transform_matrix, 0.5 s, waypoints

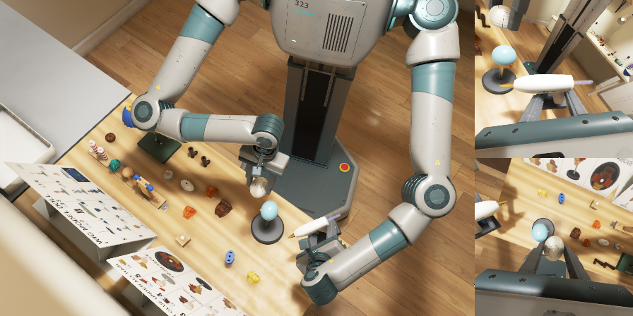R 445 -63 211, 14 -3 -99, -12 -99 1, 52. L 494 144 174, -81 -9 -58, -49 65 58, 48. Base. Camera 978 92 1423, -44 -18 -88, -32 95 -3
right matrix: 0.983 -0.122 0.139 0.445 -0.119 -0.992 -0.032 -0.063 0.142 0.015 -0.990 0.211; gripper: 0.052
left matrix: -0.329 -0.491 -0.807 0.494 -0.755 0.650 -0.088 0.144 0.567 0.581 -0.584 0.174; gripper: 0.048
base: 0.000 0.000 0.000

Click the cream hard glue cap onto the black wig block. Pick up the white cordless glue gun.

right matrix: 0.993 0.026 0.111 0.482 0.027 -1.000 -0.005 -0.017 0.111 0.008 -0.994 0.183; gripper: 0.046
left matrix: -0.323 -0.475 -0.818 0.493 -0.759 0.647 -0.076 0.147 0.565 0.597 -0.570 0.178; gripper: 0.047
